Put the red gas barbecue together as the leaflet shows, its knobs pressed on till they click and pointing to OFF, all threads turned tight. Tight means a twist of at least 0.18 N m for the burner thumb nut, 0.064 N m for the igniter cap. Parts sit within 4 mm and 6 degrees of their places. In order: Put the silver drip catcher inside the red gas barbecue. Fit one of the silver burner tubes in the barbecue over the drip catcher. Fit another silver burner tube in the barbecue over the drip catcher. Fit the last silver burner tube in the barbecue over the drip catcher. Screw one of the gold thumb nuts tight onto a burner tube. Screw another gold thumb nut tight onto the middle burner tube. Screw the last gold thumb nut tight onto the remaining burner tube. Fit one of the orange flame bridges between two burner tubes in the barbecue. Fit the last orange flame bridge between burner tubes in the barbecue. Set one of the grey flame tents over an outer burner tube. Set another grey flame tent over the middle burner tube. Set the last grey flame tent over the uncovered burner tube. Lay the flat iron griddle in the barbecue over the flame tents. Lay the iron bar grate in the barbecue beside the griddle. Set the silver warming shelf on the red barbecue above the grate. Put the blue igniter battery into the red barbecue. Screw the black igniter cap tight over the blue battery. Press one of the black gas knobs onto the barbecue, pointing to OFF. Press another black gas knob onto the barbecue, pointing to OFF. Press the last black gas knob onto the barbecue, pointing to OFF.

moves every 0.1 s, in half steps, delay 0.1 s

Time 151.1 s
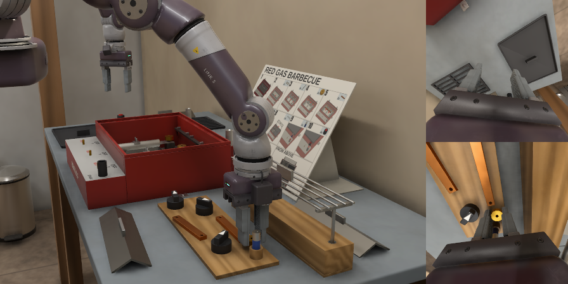C516 R519609456500600500592500540024e472502469 L419573655500600500404500527064e398456627

R494418508500490502500
R490410525500466502500
R484410545500440502500
R479426557500426502500
R478446561502420501500
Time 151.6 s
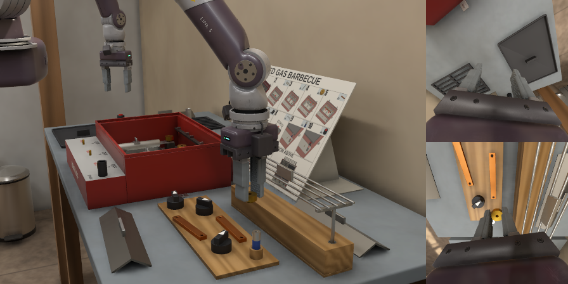C516 R517588461501600500579500561024e470480472 L419573655500600500404500527064e398456627

R478462563502418501500
R479472560500416502500
R478478561500416502500
R478480561500416500500
R478484561502418500500
